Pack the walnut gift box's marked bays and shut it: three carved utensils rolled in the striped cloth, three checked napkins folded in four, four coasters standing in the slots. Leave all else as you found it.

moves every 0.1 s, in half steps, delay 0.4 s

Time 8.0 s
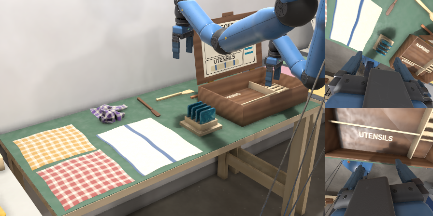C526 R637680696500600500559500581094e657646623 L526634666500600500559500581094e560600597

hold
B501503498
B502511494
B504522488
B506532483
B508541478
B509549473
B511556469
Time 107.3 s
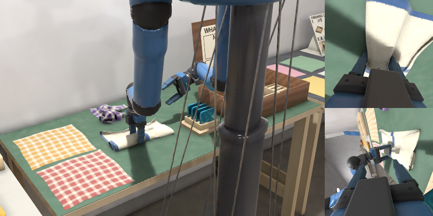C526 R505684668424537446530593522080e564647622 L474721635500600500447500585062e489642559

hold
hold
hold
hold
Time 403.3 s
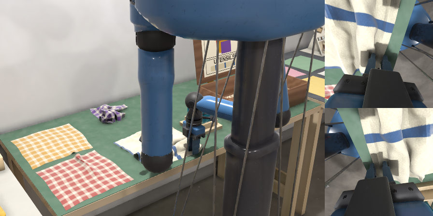C526 R535722607500600500448500586021e607663574 L501722586500600500552500415020e498665506

R496502505500500500497 L497504503500500500497
R496500505 L497504501
R497500503500500500497 L498502499500500500497
hold
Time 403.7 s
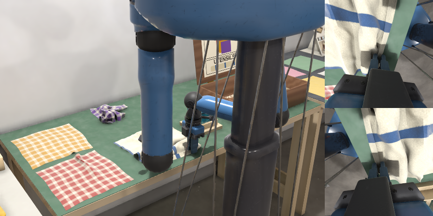C526 R534722608500600500448500586011e606663574 L500722587500600500552500415010e498665507

hold
hold
L498504499498500499497
hold
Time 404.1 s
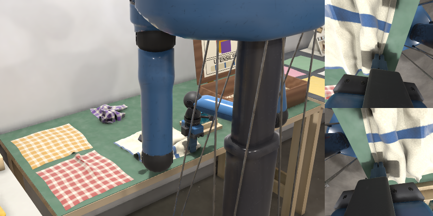C526 R533722609500600500448500586002e605663574 L500722588500600500552500415003e498665508

hold
R499494502502498501500 L499496497502500501504
R499486502504498501500 L499488497504498501500
R499472504505496504500 L501472498505494504500
R496458505508492507500 L501458498506492506500
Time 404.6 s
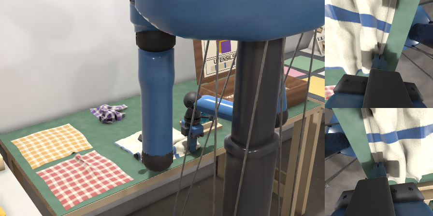C526 R533722609500600500448500586002e605663574 L500722588500600500552500415002e498665508

R496448507510492507500 L500446500510492507500
R493442510512494508500 L496442505512494508500
R488440517512496508500 L490440512512496508500
R485442521512498508500 L488442517510498507500
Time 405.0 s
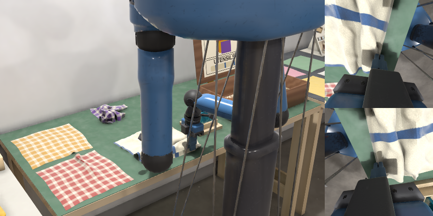C526 R533718609499600502447497584002e606663574 L500719588499600502554503416003e498665506

R483444522512500508500 L485444522512500510500
R482444526514500509500 L482444524512500510500
R480444530514500509500 L479444527514500510500
R478446531515500511500 L478446531515500511500
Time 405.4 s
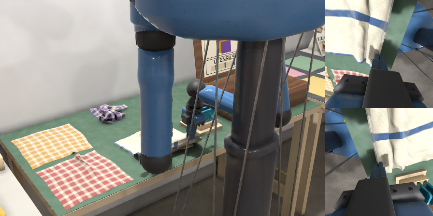C526 R532706612492599511443487581002e608663574 L499706589493599511557513419002e497664504

R477448533515500511500 L477450533515500511500
R477450533515500511500 L475450534515500511500
R475450534515500511500 L474450536515500513500
R474452536514500509500 L474452536514500510500
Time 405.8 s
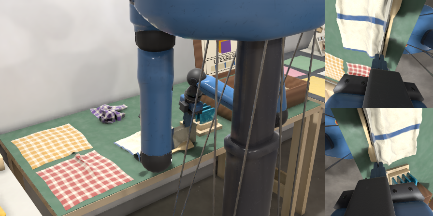C526 R527693617486597521444475579002e605663575 L495694594486597520556525421002e497665508

R474454538512500508500 L474454538512500508500
R471456539510500507500 L471456539512500508500
R471458541510500507500 L471458539510500509500
R471458541512500508500 L471458539510500509500
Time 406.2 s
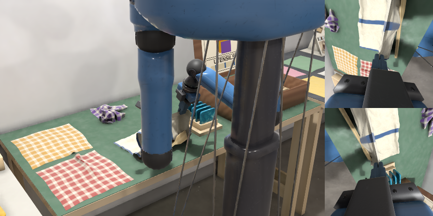C526 R522682625478592532447461575002e600664577 L490682602478592531554538425002e498665513

R471458539510502507500 L471456539510500507500
R471456539508502507500 L471456539510500507500
R474454538509500505500 L472456537508500507500
R474454536509500505500 L474454536507500504500
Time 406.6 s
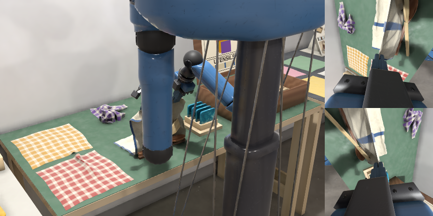C526 R516672633473588539449452572002e591666581 L484673610473588539551548428002e498666521

R474454536508500507500 L475452534507498504500
R474452536506500506500 L475452534506498506500
R475452534507500504500 L474454536506500506500
R475452534507500504500 L474454536506500506500
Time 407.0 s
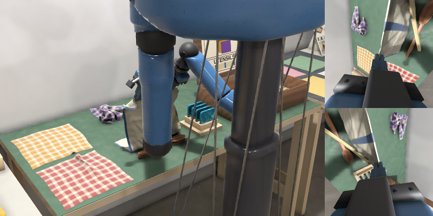C526 R510663642469584545452445568002e581666586 L477663619468583545548555432002e498665531

R474452536507500504500 L474452536507500504500
R474454536507500504500 L475452534507500504500
R475454534506500506500 L475454534506500506500
R475452534508500507500 L474452536508500507500
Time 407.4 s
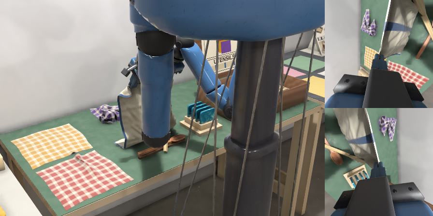C526 R504652650466580549454440565002e571664593 L472652627465580549546560435002e497663543

R474452536509500505500 L474452536509500505500
R474454536507500504500 L474454536507500504500
R474456538507500504500 L472456537507500504500
R471460539507500504500 L471458539507500504500
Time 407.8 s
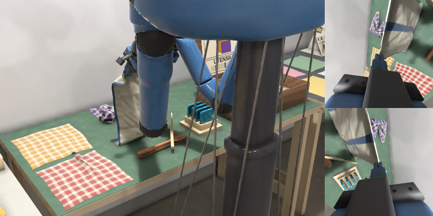C526 R499642658463576553456435562002e561661600 L466642635462576553544565438002e494659554

R471462541505500504500 L471462541505500506500
R471462541505500506500 L471464541505500506500
R470462543506500506500 L471464541507500504500
R470464543507500504500 L471462541507500504500
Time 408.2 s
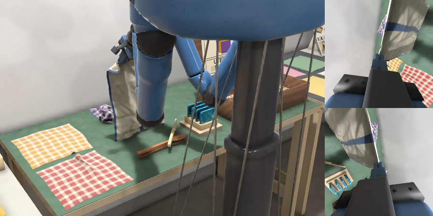C526 R493632666460572557458430558002e553656607 L460632643460572557542570441002e491655564

R471464541505500504500 L469464541505500504500
R471466541505500504500 L468466542505500504500
R467472544505500504500 L467472544505500504500
R467480546505500504500 L467480544505500504500
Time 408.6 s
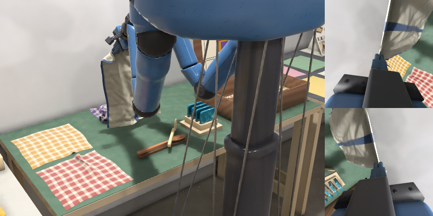C526 R486624676458568560461427556002e546650614 L454624653458568560539573444002e488649572

R467490546 L467488546
R466496548 L466496548504500501500
R466498550503500503500 L464500550
R464500550 L464500550
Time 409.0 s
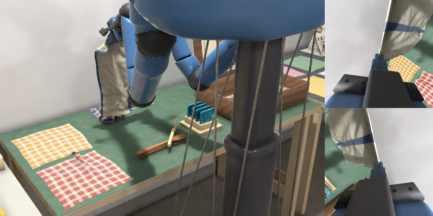C526 R479617686456565562463424553002e540644620 L447617662456565562538576447002e484643580

R464502550 L464500550503500503500
R464502548502500501500 L464500550
R470500543504500501500 L467500544
R474500538 L474500536502500501500
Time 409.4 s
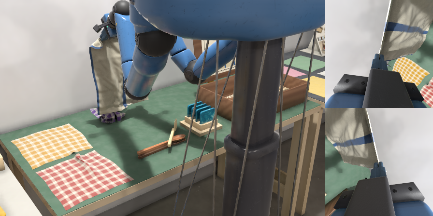C526 R471615697456563563464422552002e537639625 L439616673455563563537577448002e480637584

R481500528501500503500 L484500524
R490500514 L490500514
R496498505 L496498507
hold
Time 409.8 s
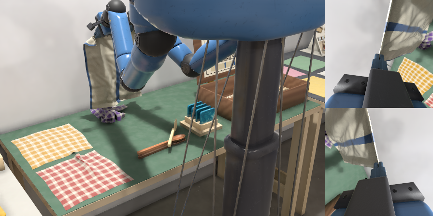C526 R464616707455562564464422551002e534633630 L431616684455562564536578449002e476631589

L501498498
hold
hold
hold
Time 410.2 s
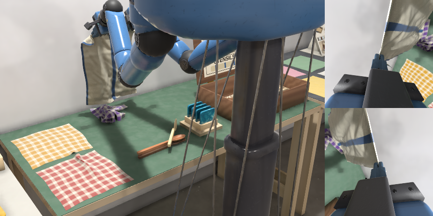C526 R461616712455561565465421550002e533630632 L428616689455562564536579450002e475628591

hold
hold
hold
hold
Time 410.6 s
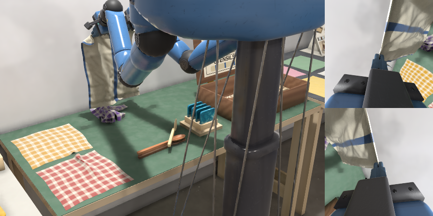C526 R461616712455561565465421550002e533630632 L428616688455562564536579450002e475628591

hold
hold
hold
hold
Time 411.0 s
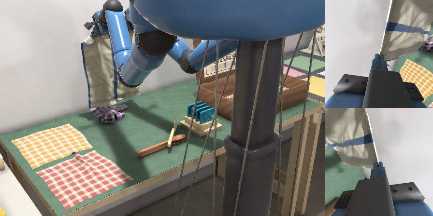C526 R461616712455561565465421550002e533630632 L428616688455562564536579450002e475628591

hold
hold
B502502500
B507509500
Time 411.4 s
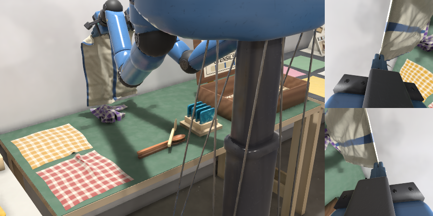C526 R461616712455561565465421550002e533630632 L428616688455562564536579450002e475628591

B513517500
B517523499
B518524500
B515520500
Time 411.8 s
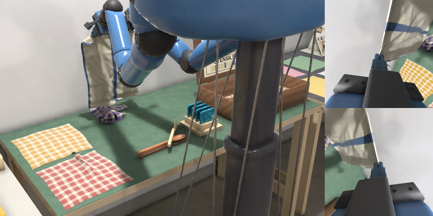C526 R461616712455561565465421550002e533630632 L428616688454562564536579450002e475628591

B509511500
hold
hold
hold
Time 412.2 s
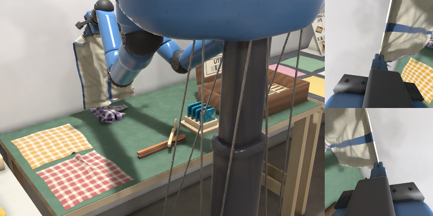C526 R449616712455561565465421550002e522630632 L417616689455562564536579450002e464628591

hold
hold
hold
hold
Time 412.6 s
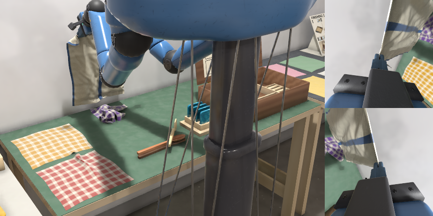C526 R446616712455562565465421550002e518630632 L413616689455562564536579450002e460628591

L504498499
hold
hold
hold
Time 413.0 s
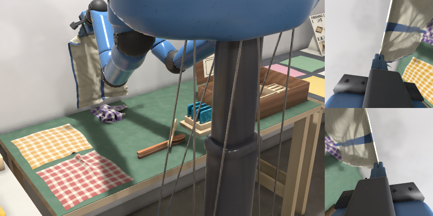C526 R446616712455562565465421550002e518630632 L413616689455562564536579450002e460628591

hold
hold
hold
hold
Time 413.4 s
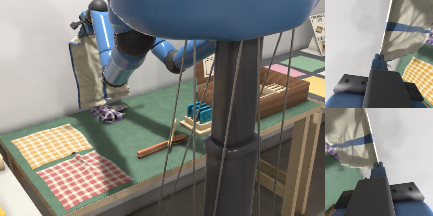C526 R447616712455561565465421550002e518630632 L414616689454562564536579450002e460628591

hold
hold
hold
hold
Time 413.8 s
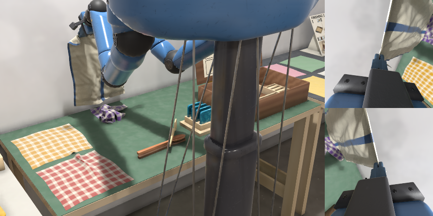C526 R446616712455561565465421550002e518630632 L413616689455562564536579450002e460628591

hold
hold
hold
hold
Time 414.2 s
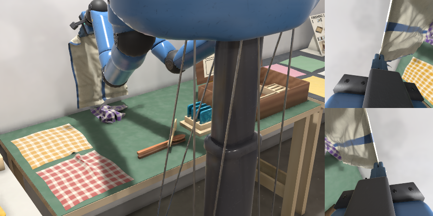C526 R446616712455561565465421550002e518630632 L414616689455562564536579450002e460628591

hold
hold
hold
hold
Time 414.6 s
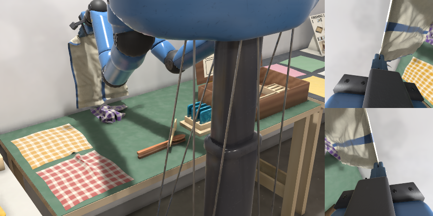C526 R446616712455561565465421550002e518630632 L413616689455562564536579450002e460628591

hold
hold
hold
hold
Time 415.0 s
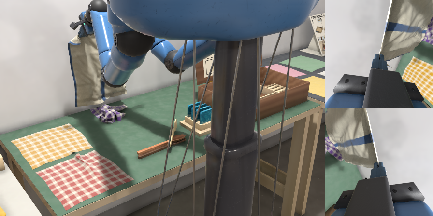C526 R446616712455561565465421550002e518630632 L413616689455562564536579450002e460628591

hold
hold
hold
hold
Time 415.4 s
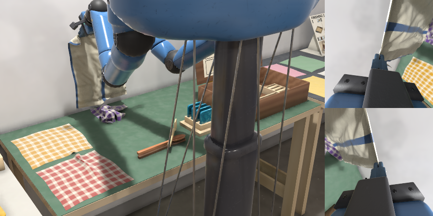C526 R446616712455561565465421550002e518630632 L413616689455562564536579450002e460628591

hold
hold
hold
hold
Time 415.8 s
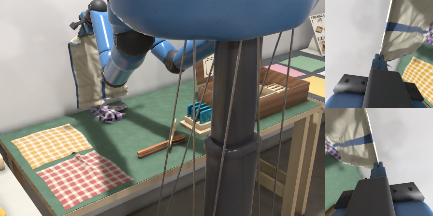C526 R446616712455561565465421550002e518630632 L413616689455562564536579450002e460628591

hold
hold
hold
hold
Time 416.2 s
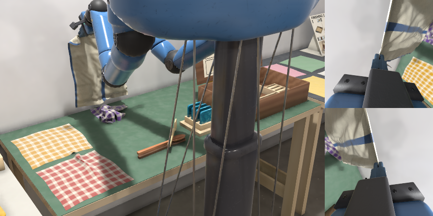C526 R446616712455561565465421550002e518630632 L413616689455562564536579450002e460628591

hold
hold
hold
hold
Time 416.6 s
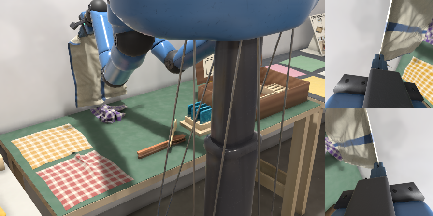C526 R446616712455561565465421550002e518630632 L413616689455562564536579450002e460628591

hold
hold
R500506500 L500506500
R497514501 L497514503
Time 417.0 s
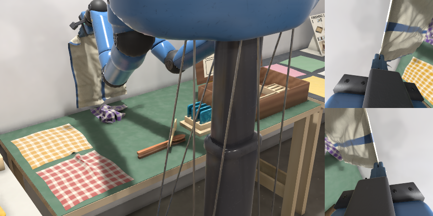C526 R446616712455561565465421550002e518630632 L413616689455562564536579450002e460628591

R496526505 L496526505
R496538507 L496538507
R499548504498500499500 L497548503
R503554497 L501554496498500499500
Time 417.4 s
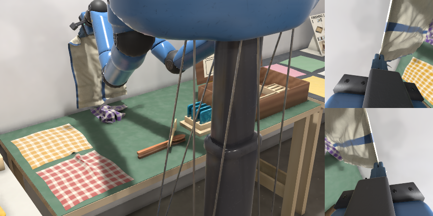C526 R446617712455561565465421550002e518631632 L413617689455562564536579450002e460629591

R507556490497500497500 L508554488494500498500
R512556481495500496500 L514556481493500496500
R518552476493500496500 L518552476495500494500
R521550471493500496500 L521550471495500496500
